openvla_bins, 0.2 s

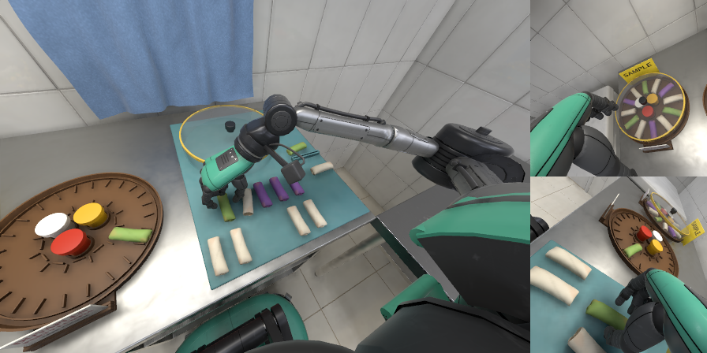R -90 56 396, -11 63 77, -92 23 -32, 20, tips 14 23 124, 15 71 125, 6 44 74, -10 40 66, -21 40 59. L -541 81 -27, -11 62 78, 70 60 -38, 96, tips 15 12 123, 21 -106 124, 4 -106 125, -13 -107 122, -28 -104 102. Base. Head -26 38. Camera 387, 11 -62 -78

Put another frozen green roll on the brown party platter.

127 132 132 128 128 128 48 129 129 128 128 127 128 128 128 128 128 128 128 128 128 128 128 128 128 128 128 128 255 128 128 128 128 128 128 128 128 128 128 128 128 128 128 128 128 128 128 128 128
